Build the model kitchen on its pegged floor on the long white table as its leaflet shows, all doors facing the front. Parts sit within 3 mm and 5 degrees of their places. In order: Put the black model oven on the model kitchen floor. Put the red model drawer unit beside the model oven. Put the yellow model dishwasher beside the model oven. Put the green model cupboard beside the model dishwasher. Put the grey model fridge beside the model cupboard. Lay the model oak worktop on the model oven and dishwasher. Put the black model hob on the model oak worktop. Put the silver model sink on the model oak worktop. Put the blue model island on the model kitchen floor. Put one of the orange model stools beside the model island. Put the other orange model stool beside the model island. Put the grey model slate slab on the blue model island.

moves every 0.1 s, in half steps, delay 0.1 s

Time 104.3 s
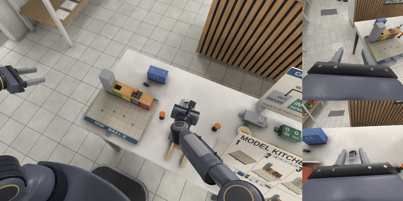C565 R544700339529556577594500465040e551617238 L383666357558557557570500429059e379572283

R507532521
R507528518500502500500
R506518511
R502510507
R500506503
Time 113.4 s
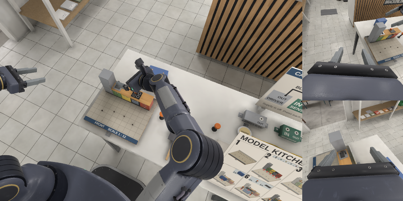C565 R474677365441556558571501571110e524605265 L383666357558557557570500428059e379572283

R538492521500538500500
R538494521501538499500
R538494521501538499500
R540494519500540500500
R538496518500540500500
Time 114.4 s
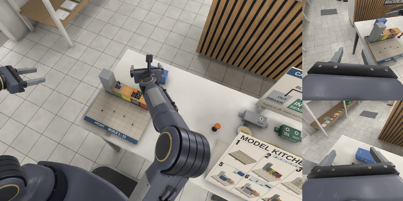C565 R495677376493556583600501508110e515598265 L383666357558557557570500429059e379572283

R540520516500540500500e452504532
R536526515500536500500e459514533
R534536511499532499500e474526533
R528544508500530500500e481534534
R523544505501522499500
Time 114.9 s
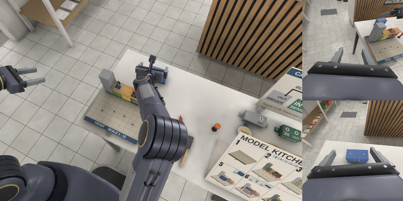C565 R505685381521556580597500474110e506601273 L383666357558557557570500429059e379572283

R517542503501516499500
R511532500500510500500
R506518500
R503506500500502500500
hold
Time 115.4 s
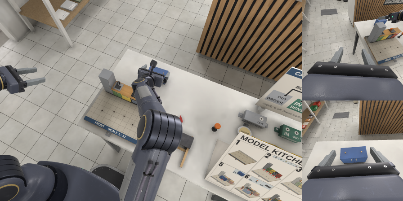C565 R508694382530556577593500464110e505608279 L383666357558557557570500428059e379572283

hold
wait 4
R503506500
R506518506
R509530514
R510536518
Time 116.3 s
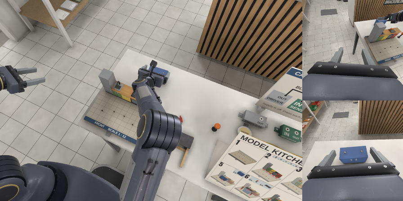C565 R508696382530556577593500464110e505611280 L383666357558557557570500429059e379572283

R509536517
R506528511
R504518507
R503510503
hold
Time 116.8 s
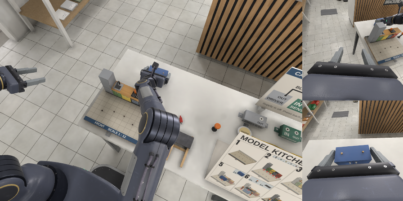C565 R510704387530556577593500464110e505619284 L383666357558557557570500429059e379572283

R501500499
hold
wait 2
R500496497500500500478
hold
hold
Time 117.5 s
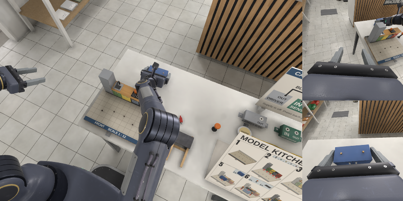C565 R511705387530556577593500464110e505620284 L383666357558557557570500428059e379572283

hold
hold
hold
R501492499
R501482499
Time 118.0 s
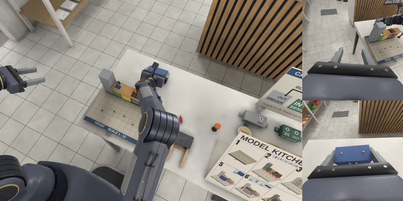C565 R510705387530556577593500464100e505619284 L383666357558557557570500428059e379572283

R501458499
R500434497
R497410494e483440475
R491396489e481432468
R483392478e484430459
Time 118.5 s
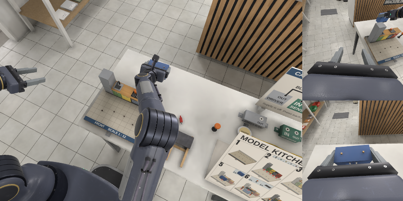C565 R510689387530556577593500464100e503610280 L383666357558557557570500428059e379572283

R473398462500502500500
R458414448
R444436434500504500500
R433460423
R425480416500504500500
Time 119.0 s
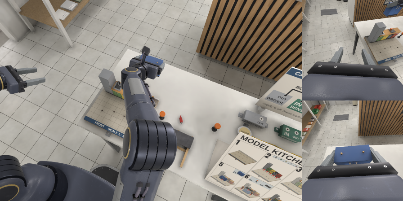C565 R499667374531556576592500462100e499592267 L383666357559557557570500428059e379572283

R427494415500504500500
R425498413500504500500
R425502413500504500500
R427504415500504500500
R427516415500504500500
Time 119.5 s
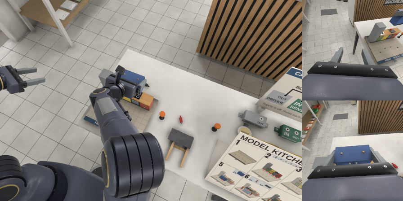C565 R480666352534556575591500459100e492582258 L383666357559557557570500428059e379572283

R431534419
R440558430500502500500
R453580445500502500500
R468590464
R484588479
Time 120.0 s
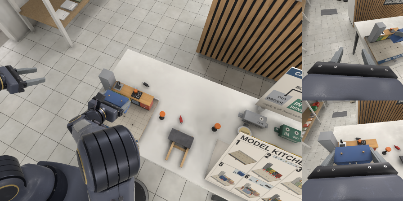C565 R464680335536556575590500457100e481583261 L383666357558557557570500429059e379572283

R496574490
R500562494
R500542497
R500526497
R503512497
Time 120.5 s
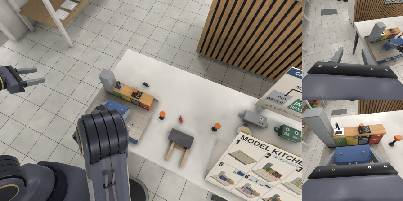C565 R463697333535556575590500457100e475594273 L383666357558557557570500429059e379572283

hold
R500498497
R500498497
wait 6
R500500500
R499502501
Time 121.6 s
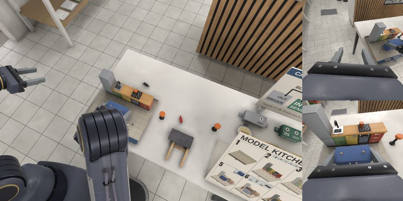C565 R463698333536556575590500457100e475596274 L383666357558557557570500428059e379572283

R500504500
R501502499
R503504497
R500506497
R500508497
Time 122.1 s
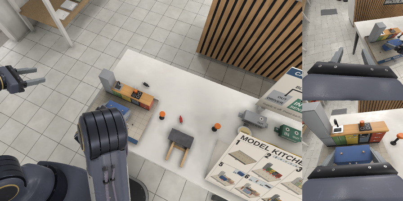C565 R463700334535556575590500457100e474597275 L383666357558557557570500428059e379572283

R500508497
R501506496
hold
R500502497
hold
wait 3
